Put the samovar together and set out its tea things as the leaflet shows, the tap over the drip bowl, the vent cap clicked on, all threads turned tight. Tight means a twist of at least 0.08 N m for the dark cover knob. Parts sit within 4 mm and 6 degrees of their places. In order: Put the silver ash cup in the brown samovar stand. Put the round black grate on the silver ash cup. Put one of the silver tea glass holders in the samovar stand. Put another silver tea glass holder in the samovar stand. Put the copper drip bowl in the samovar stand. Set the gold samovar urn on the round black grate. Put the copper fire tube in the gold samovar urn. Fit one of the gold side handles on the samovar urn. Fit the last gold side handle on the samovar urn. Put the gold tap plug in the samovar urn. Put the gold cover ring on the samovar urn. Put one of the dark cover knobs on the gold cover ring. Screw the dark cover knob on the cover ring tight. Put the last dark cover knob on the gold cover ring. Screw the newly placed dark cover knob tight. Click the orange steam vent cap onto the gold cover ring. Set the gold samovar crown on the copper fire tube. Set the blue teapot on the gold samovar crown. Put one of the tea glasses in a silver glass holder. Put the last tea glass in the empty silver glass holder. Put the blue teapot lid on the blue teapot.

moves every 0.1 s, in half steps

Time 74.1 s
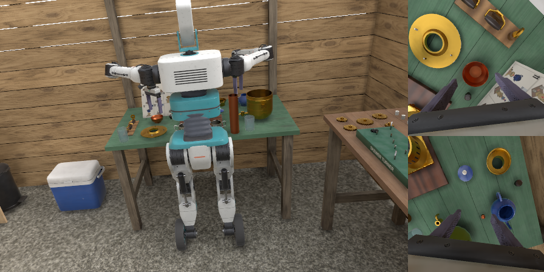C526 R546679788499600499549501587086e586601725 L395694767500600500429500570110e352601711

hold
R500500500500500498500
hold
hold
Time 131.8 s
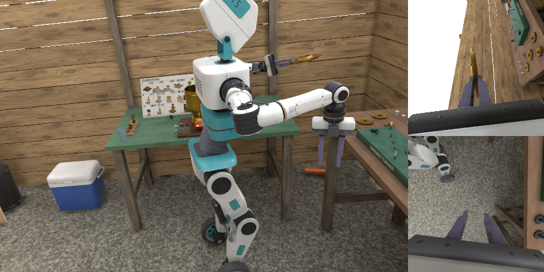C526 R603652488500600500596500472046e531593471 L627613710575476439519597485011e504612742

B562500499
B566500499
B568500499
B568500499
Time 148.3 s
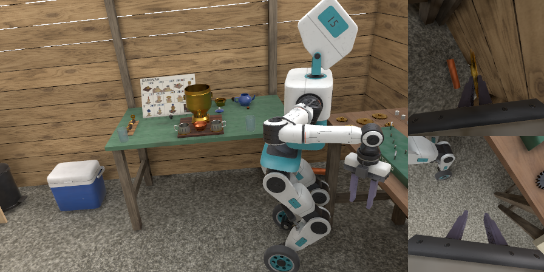C526 R623683468500600500568500426046e554621498 L694788810522576561527435571011e667673733

R500544498e500544500 L500542500e500542502
R500544498e500544500 L500540500e502540502
R500546500e500546500 L500540502e502542500
R500546500e500544500 L500542500e500544498
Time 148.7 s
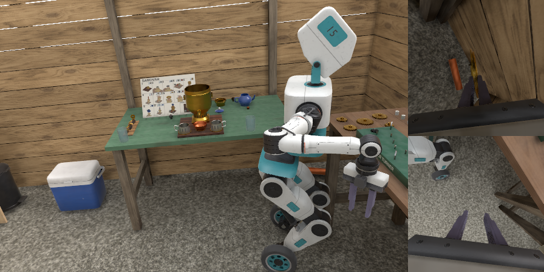C526 R623692468500600500568500426046e555631498 L694798810522576561527435571011e667682733

R500542500e500542500 L500540500e500540500
R498544500e500542500 L500540500e500540500
R498542500e500544500 L500538502e500538502
R500542498e500544500 L500540500e500540502
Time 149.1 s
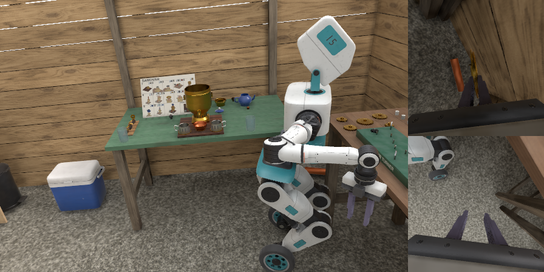C526 R623703468500600500568500426046e554641498 L694808810522576561527435571011e667692733

R500542498e500544500 L500538500e502538502
R500536500e500544500 L500532500e504530506
R500526500e500538500 L500522502e504520510
R500516500e500524500 L500514502e502514504
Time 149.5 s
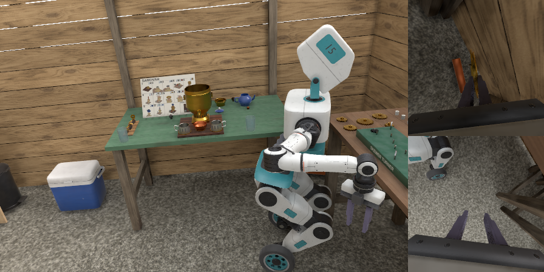C526 R623711468500600500568500426046e555650498 L694816810522576561527435571011e668699735

R500508500
hold
hold
hold
hold
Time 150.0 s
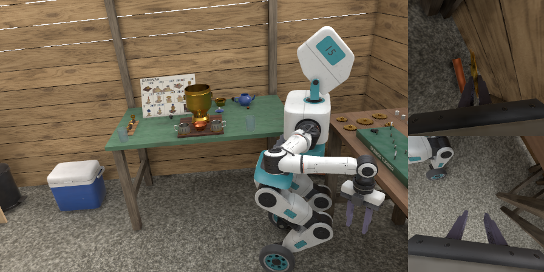C526 R623711468500600500568500426046e555651498 L694817810522576561527435571011e668699734

R500502498
R500510498e500508500 L500506500e500506502
R500524500e500522500 L500520500e500520502
R500536500e500538500 L500534500e502534500
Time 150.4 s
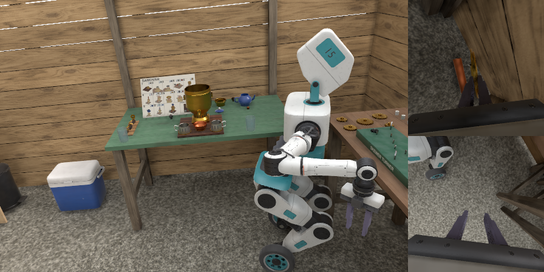C526 R623715468500600500568500426046e555653498 L694820810522576561527435571011e668702735

R500546500e500544500 L500544502e500546498
R500556498e500546500 L502552500e496558492
R500554500e498544500 L500550502e496556492
R500548500e500542500 L500544502e500548496
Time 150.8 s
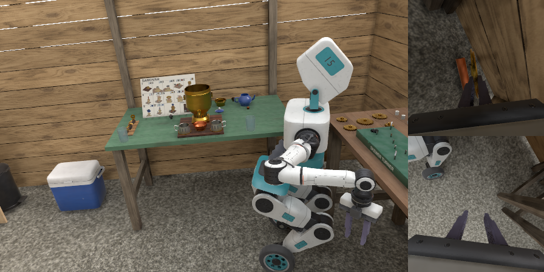C526 R623725468500600500568500426046e555663498 L694831810522576561527435571011e667714733

R498546500e500544500 L500540502e500542500
R498544500e500544500 L500542498e500540500
R500544500e500544500 L500540500e500540500
R500540500e500542500 L500538502e502538502
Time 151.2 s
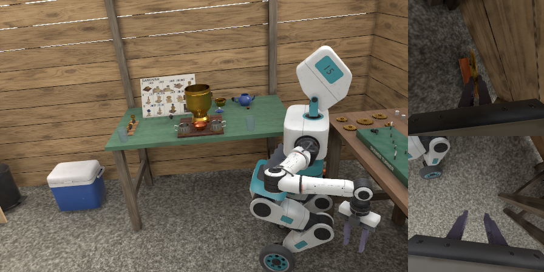C526 R623736468500600500568500426046e554672498 L694841810522576561527435571011e667724733

R500538500e500544500 L500534502e504532506
R500530500e500544498 L500526500e506522512
R500518498e502528498 L500514502e502514506
R500506498
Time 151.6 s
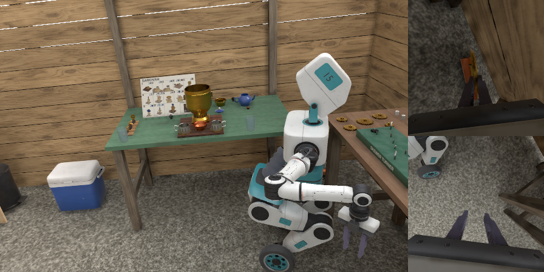C526 R623741468500600500568500426046e555681498 L694846810522576561527435571011e668729735

L500498500
hold
R500502500
hold
L498502502
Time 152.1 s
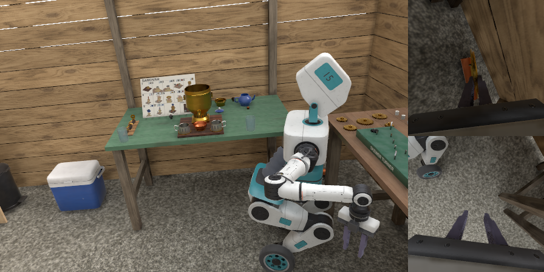C526 R623741468500600500568500426046e555680498 L694846810522576561527435571011e668729735

L496510502
L492514504504500498500
L490514506
L492514504504498498500
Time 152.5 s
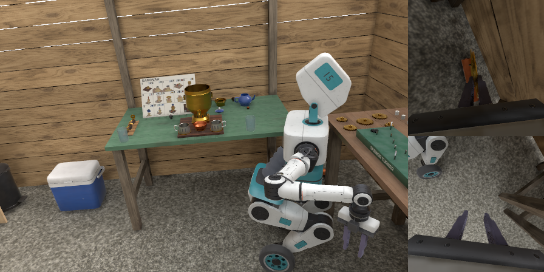C526 R623741468500600500568500426046e555680498 L692850811523575562527434570011e665734732

L494512504504498498500
L492510504
L494508504504500500500
L496506502504500500500
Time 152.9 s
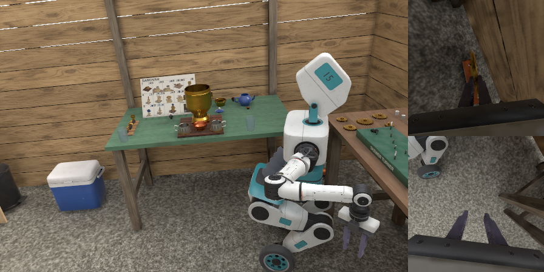C526 R623741468500600500568500426046e555680498 L691853811522574563526433570011e663740728

L496504502
L496502502504500498500
L498504500
L500502502
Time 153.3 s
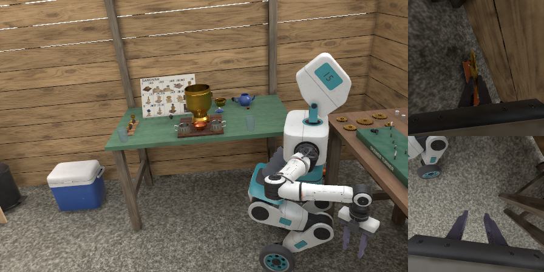C526 R623741468500600500568500426046e555680498 L690854811523573564526432569011e661743726

hold
hold
L500498502
hold
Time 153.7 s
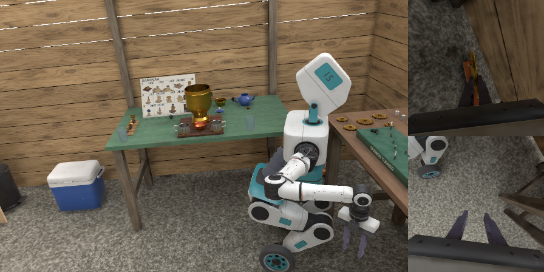C526 R623741468500600500568500426046e555680498 L690854811523574564526432569011e660745725

hold
hold
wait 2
L502500500
L500502498
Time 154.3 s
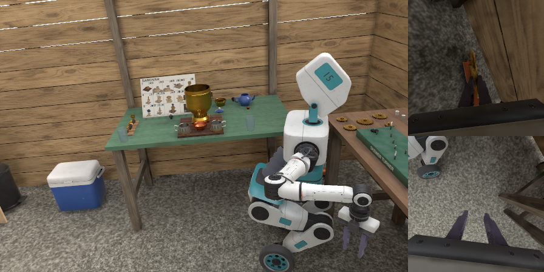C526 R623741468500600500568500426046e555680498 L690854811523574564526432569011e660745724

L498502496
L498502496
L500502498500500500500
L498502498
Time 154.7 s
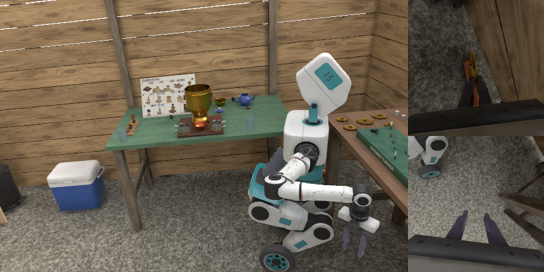C526 R623741468500600500568500426046e555680498 L690855811523574564526432569011e660746724

L498504496
L498504494
L498504494
L498504496
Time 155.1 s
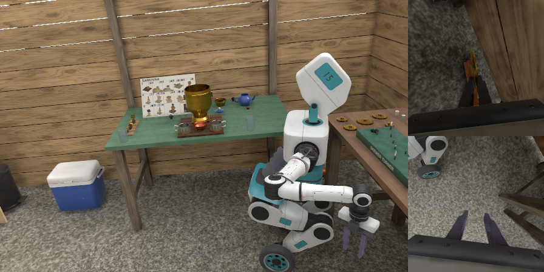C526 R623741468500600500568500426046e555680498 L690855810523573565525431568011e660746724

L498504496496500502500
hold
hold
L500504498
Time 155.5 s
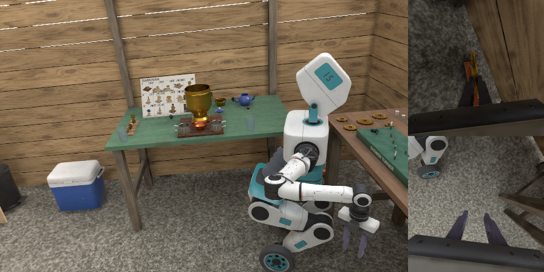C526 R623741468500600500568500426046e555680498 L690856810523573564525431568011e660746724

hold
hold
L496502494
L494498490
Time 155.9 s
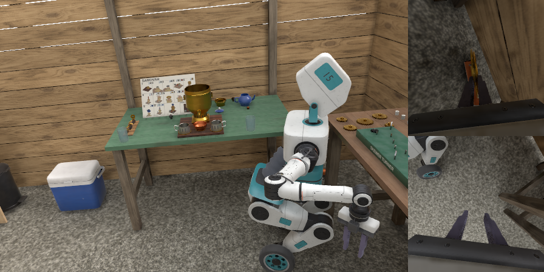C526 R623741468500600500568500426046e555680498 L689856809524573565526431568011e660746724

L492496488
L494496490
L494496490496498502500
L494496488
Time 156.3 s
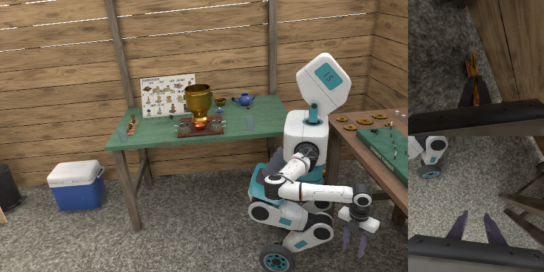C526 R623741468500600500568500426046e555680498 L688855806523574563526433570011e663739729

L494498486496500502500
L494498484
L494500484
L494498488498500500500
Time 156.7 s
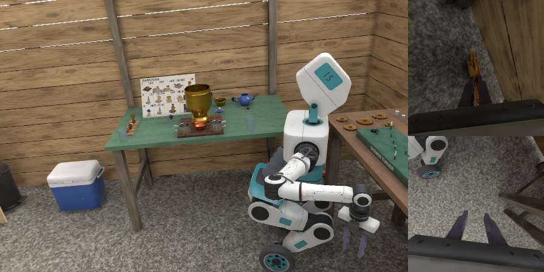C526 R623741468500600500568500426046e555680498 L687855803522575562526434571011e664736731

L498490496500500500500
L502480504
L504474512
L504478512504500498500
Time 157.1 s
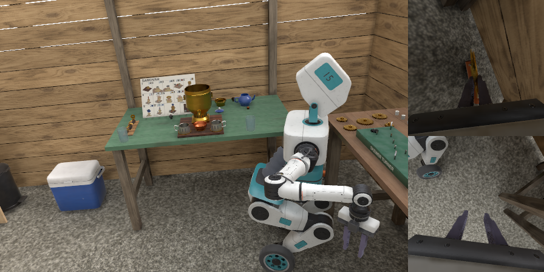C526 R623741468500600500568500426046e555680498 L687852803522576561526435571011e665731734

L504484510506500498500
L502490506e508498498
L502494504
L502496502
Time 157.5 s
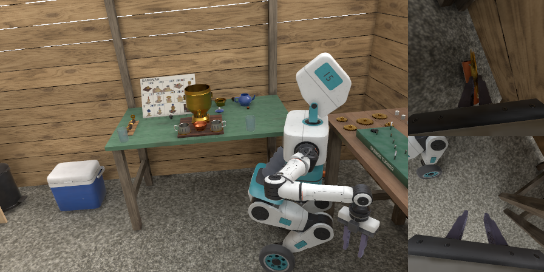C526 R623741468500600500568500426046e555680498 L687851804522575563526434570011e666730734

hold
hold
hold
hold
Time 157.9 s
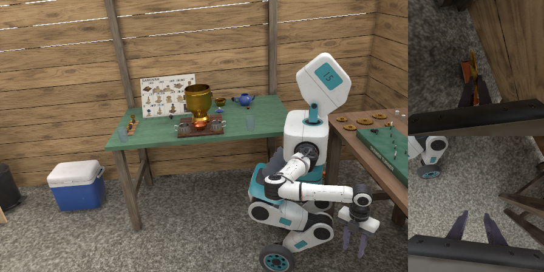C526 R623741468500600500568500426046e555680498 L687851804522575563526433570011e666730734

L498496502
hold
L500498502
hold
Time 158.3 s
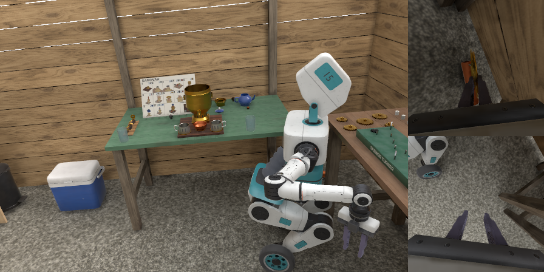C526 R623741468500600500568500426046e555680498 L687850804522575563526433570011e666730734

hold
L506492504
L512492506
L516498508502502500500
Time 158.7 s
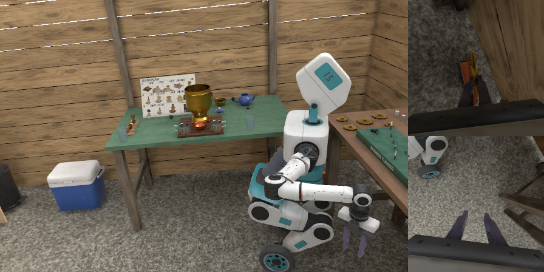C526 R623741468500600500568500426046e555680498 L688850805522575563526433570011e667730734

L518510506500504500500
L516516506
L510520504502502498500
L504520504
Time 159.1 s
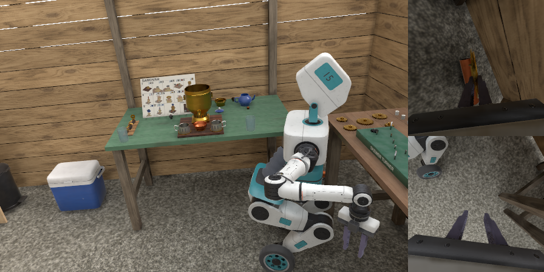C526 R623741468500600500568500426046e555680498 L691854806524575561528434570011e665737730

L502516502
L500510498
L498508492
L496506492
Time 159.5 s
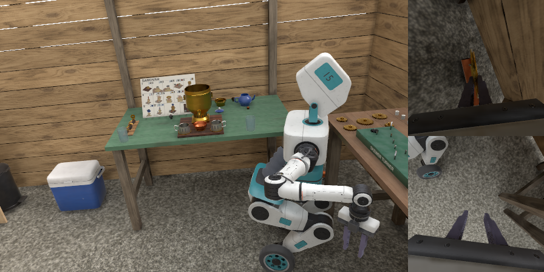C526 R623741468500600500568500426046e555680498 L691857805524575562528434570011e663742726

L496504492500500500500
L494498486498500502500
L492494476
L486490462496502502500
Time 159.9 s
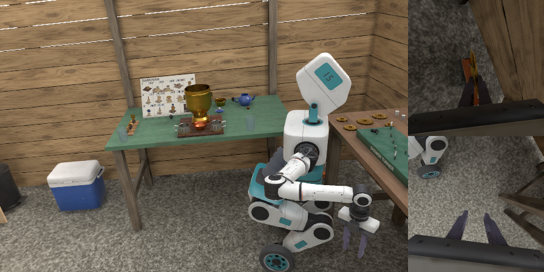C526 R623741468500600500568500426046e555680498 L690857802524575562528433569011e665739729

L481488452492502502500
L481492444492500504500
L481498444492500504500e518466514
L486488458
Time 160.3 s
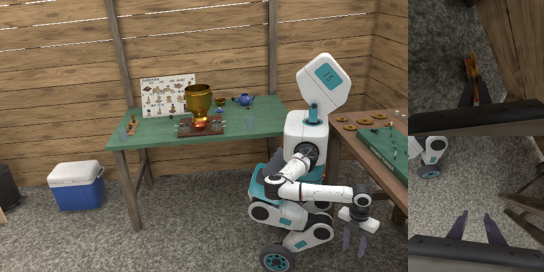C526 R623741468500600500568500426046e555680498 L686854792524576560529435571011e668730734

L494474482494500502500
L500468502500500500500
L502472508
L502486502
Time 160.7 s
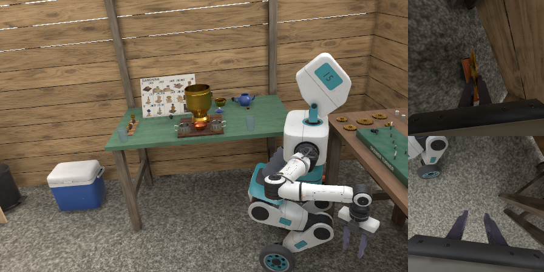C526 R623741468500600500568500426046e555681498 L685849789523578558529437572011e669723738

hold
L500496500
hold
hold
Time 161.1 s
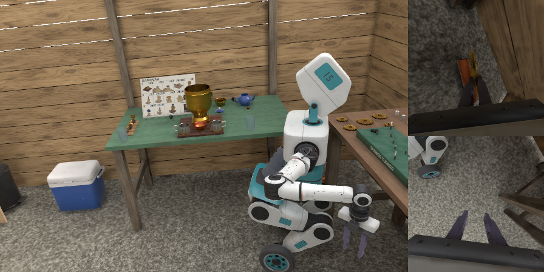C526 R623741468500600500568500426046e555680498 L686849789523578558529437572011e669722738

hold
hold
hold
hold
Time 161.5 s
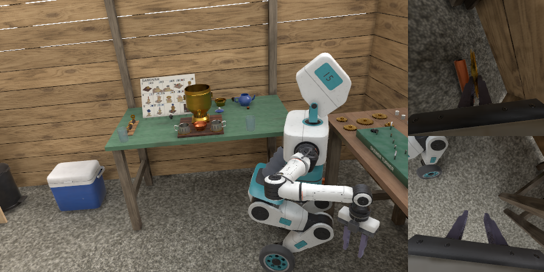C526 R623741468500600500568500426046e555680498 L686849789523578558529437572011e669722738

hold
hold
hold
hold
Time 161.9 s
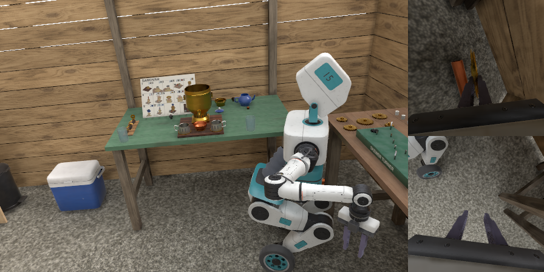C526 R623741468500600500568500426046e555680498 L686849789523578558529437572011e669722738

hold
hold
hold
hold
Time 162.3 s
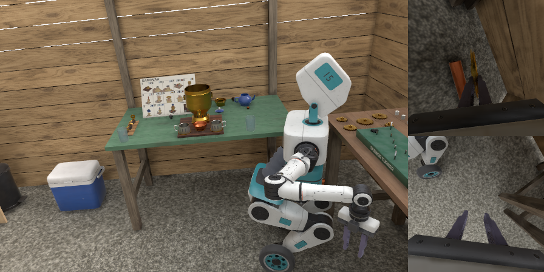C526 R623741468500600500568500426046e555680498 L686849789523578558529437572011e669722738

hold
hold
hold
hold
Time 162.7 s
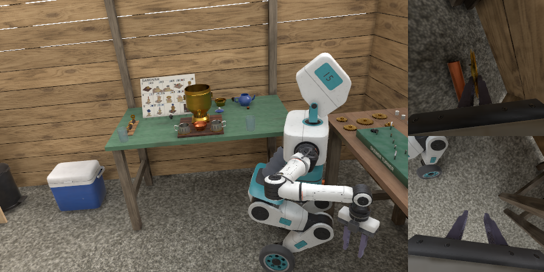C526 R623741468500600500568500426046e555680498 L686849789523578558529437572011e669722738

hold
hold
hold
hold
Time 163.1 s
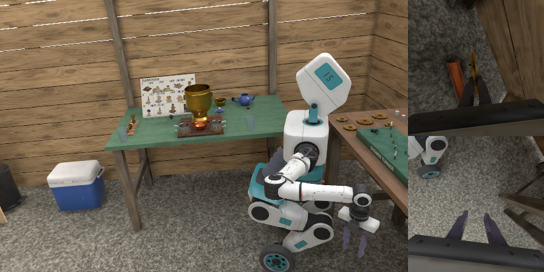C526 R623741468500600500568500426046e555680498 L686849789523578558529437572011e669722738

hold
L506490498500500500500
L512484494496498502500
L516482488492498502500
